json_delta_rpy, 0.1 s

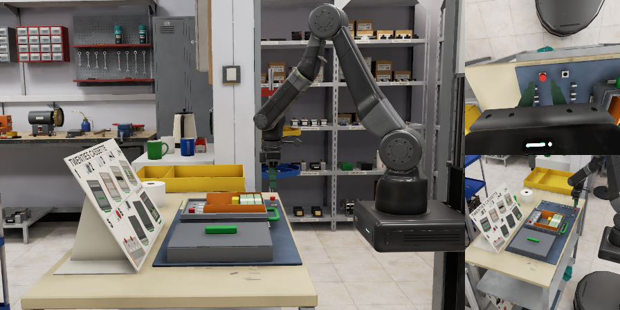R 417 -255 80, 0 0 -100, 1 100 0, 32. Base. Camera 550 1384 413, 0 -99 -14, -100 0 -1

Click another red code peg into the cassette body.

{"arm": {"position": {"x": 0.0, "y": 0.0, "z": -3.0}}}
